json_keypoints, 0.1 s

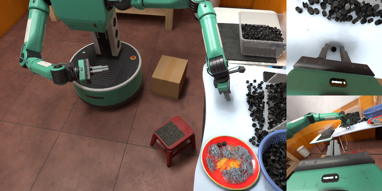R 504 270 202, -40 91 -5, 89 38 -25, 2. L 410 858 22, 2 42 -91, 100 -2 1, 40. Camera 1195 643 920, -61 -18 -77, -22 97 -6
{"right": {"points": [551.8, 160.5, 208.2, 493.7, 266.1, 204.7, 513.4, 274.4, 199.3]}, "left": {"points": [407.9, 807.7, 130.3, 440.1, 857.9, 21.9, 379.9, 859.0, 21.2]}}

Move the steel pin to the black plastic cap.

{"right": {"points": [551.9, 160.4, 208.2, 493.1, 265.6, 205.0, 514.3, 274.6, 199.1]}, "left": {"points": [408.1, 807.0, 125.8, 440.4, 857.3, 17.5, 380.1, 858.4, 16.8]}}
